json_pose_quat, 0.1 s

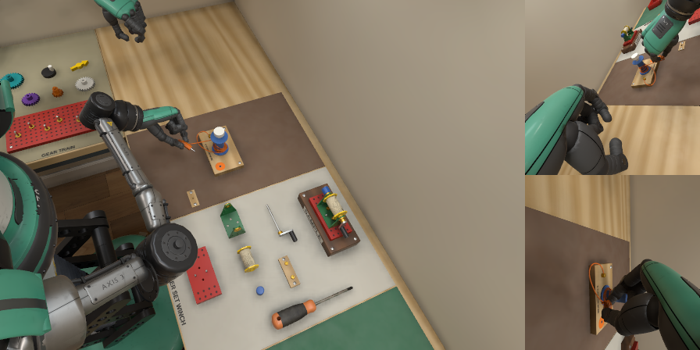R 408 144 74, 36 -50 -79, 81 59 0, 0, tips 15 39 124, 16 59 125, 7 45 63, -10 43 56, -22 42 51. L 395 432 171, 14 -22 -97, -57 78 -26, 14, tips 18 -27 106, 17 -67 107, 6 -44 74, -10 -40 66, -22 -40 59. Base. Camera 331 -373 785, 27 42 -87, 89 -45 6
{"right": {"position": [0.408, 0.144, 0.074], "rotation": [0.288, 0.427, 0.844, -0.148], "gripper": 0.000, "thumb": [0.015, 0.039, 0.124], "index": [0.016, 0.059, 0.125], "middle": [0.007, 0.045, 0.063], "ring": [-0.010, 0.043, 0.056], "little": [-0.022, 0.042, 0.051]}, "left": {"position": [0.395, 0.432, 0.171], "rotation": [0.036, -0.309, 0.942, -0.126], "gripper": 0.014, "thumb": [0.018, -0.027, 0.106], "index": [0.017, -0.067, 0.107], "middle": [0.006, -0.044, 0.074], "ring": [-0.010, -0.040, 0.066], "little": [-0.022, -0.040, 0.059]}, "base": [0.000, 0.000, 0.000]}

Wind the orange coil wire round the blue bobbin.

{"right": {"position": [0.408, 0.129, 0.073], "rotation": [0.220, 0.473, 0.843, -0.128], "thumb": [0.018, 0.065, 0.113], "index": [0.021, 0.032, 0.112], "ring": [-0.010, 0.043, 0.055], "little": [-0.021, 0.041, 0.051]}, "left": {"thumb": [0.017, -0.027, 0.107], "little": [-0.021, -0.040, 0.059]}}
